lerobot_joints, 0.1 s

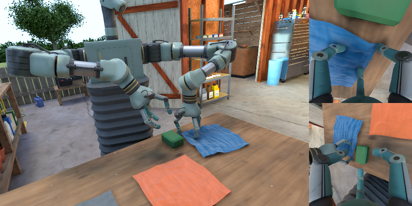R joints 96 14 -103 111 -116 50 11, 425 137 143, 9 58 -81, -14 -80 -59, 67, tips 0 -41 146, 36 21 147, -36 21 147. L joints 90 62 -115 130 -132 84 -73, 349 293 14, 0 0 -100, -50 -87 0, 83, tips 0 51 146, 42 -25 146, -42 -24 146. Torso joints 441. Camera 1052 -10 428, -93 19 -33, 22 97 -8
{"right_j1.pos": 95.9, "right_j2.pos": 13.8, "right_j3.pos": -103.0, "right_j4.pos": 111.4, "right_j5.pos": -116.1, "right_j6.pos": 49.9, "right_j7.pos": 10.7, "right_grip.pos": 47, "right_thumb_x.pos": 0.0, "right_thumb_y.pos": -41.2, "right_thumb_z.pos": 146.2, "right_index_x.pos": 35.8, "right_index_y.pos": 20.6, "right_index_z.pos": 146.8, "right_middle_x.pos": -36.2, "right_middle_y.pos": 21.0, "right_middle_z.pos": 146.9, "left_j1.pos": 89.6, "left_j2.pos": 62.3, "left_j3.pos": -115.3, "left_j4.pos": 130.5, "left_j5.pos": -132.1, "left_j6.pos": 84.2, "left_j7.pos": -73.1, "left_grip.pos": 58, "left_thumb_x.pos": 0.0, "left_thumb_y.pos": 50.8, "left_thumb_z.pos": 146.2, "left_index_x.pos": 42.4, "left_index_y.pos": -24.6, "left_index_z.pos": 145.7, "left_middle_x.pos": -41.6, "left_middle_y.pos": -24.3, "left_middle_z.pos": 145.7, "t1.pos": 441.2}

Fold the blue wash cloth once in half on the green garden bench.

{"right_j1.pos": 95.9, "right_j2.pos": 13.7, "right_j3.pos": -103.0, "right_j4.pos": 111.4, "right_j5.pos": -116.1, "right_j6.pos": 49.9, "right_j7.pos": 10.7, "right_grip.pos": 47, "right_thumb_x.pos": 0.0, "right_thumb_y.pos": -41.2, "right_thumb_z.pos": 146.3, "right_index_x.pos": 36.1, "right_index_y.pos": 20.6, "right_index_z.pos": 146.0, "right_middle_x.pos": -36.1, "right_middle_y.pos": 21.0, "right_middle_z.pos": 146.9, "left_j1.pos": 89.4, "left_j2.pos": 62.2, "left_j3.pos": -115.3, "left_j4.pos": 130.6, "left_j5.pos": -132.3, "left_j6.pos": 84.2, "left_j7.pos": -72.7, "left_grip.pos": 52, "left_thumb_x.pos": 0.0, "left_thumb_y.pos": 43.2, "left_thumb_z.pos": 145.7, "left_index_x.pos": 34.5, "left_index_y.pos": -19.2, "left_index_z.pos": 145.3, "left_middle_x.pos": -33.6, "left_middle_y.pos": -19.3, "left_middle_z.pos": 145.2, "t1.pos": 441.1}
